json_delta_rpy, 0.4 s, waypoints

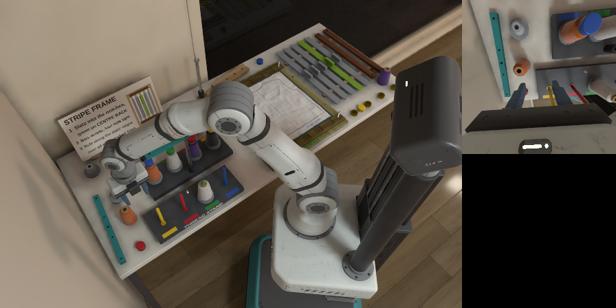R 603 11 943, -1 0 -100, -75 -66 1, 54. Base. Camera 213 562 1998, 9 -57 -82, -99 -10 -4

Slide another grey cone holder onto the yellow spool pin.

{"arm": {"position": {"x": 119.1, "y": -66.6, "z": -73.8}, "rotation": {"roll": 0.1, "pitch": -0.4, "yaw": 0.0}}}
